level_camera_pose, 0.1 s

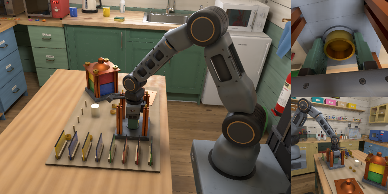R -21 598 791, -1 100 0, 5 0 100, 45. Base. Camera 649, 3 52 86, 100 -5 0
R495649448499600500505500600045 B500500500

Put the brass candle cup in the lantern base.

R495649448500600500505500600056
